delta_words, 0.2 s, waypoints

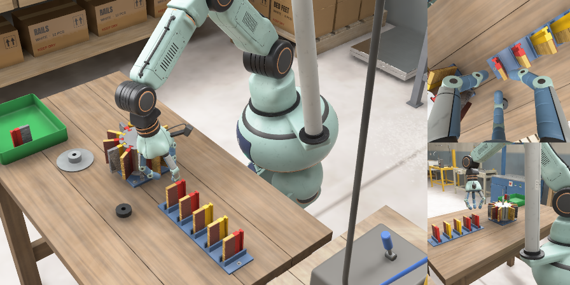R -125 991 1198, 25 97 8, -36 17 -92, 43, tips 0 -29 146, 26 15 147, -26 14 146. Base. Camera 1120, 0 60 80, 100 0 0

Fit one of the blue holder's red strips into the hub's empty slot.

R right 3 down 12 near 2 ccw 1 tipright 1 open 1t500500500i500501500m499500500 B500500500
